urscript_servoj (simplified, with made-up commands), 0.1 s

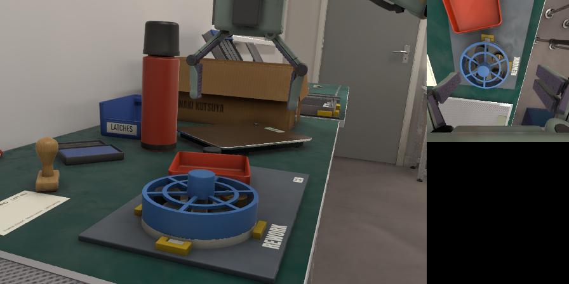R joints -96 112 62 91 65 114 64, 548 325 175, 2 -1 -100, -94 -34 -2, 120. Torso joints 518. Camera 285 819 247, 51 -83 -23, -84 -54 6
servoj([-1.6746, 1.9475, 1.0815, 1.5898, 1.1317, 1.9936, 1.1118])
rq_move(0)
set_torso([0.518])

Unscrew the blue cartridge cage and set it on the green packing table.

servoj([-1.6613, 1.9543, 1.1047, 1.5622, 1.1466, 1.9880, 1.2147])
set_torso([0.520])
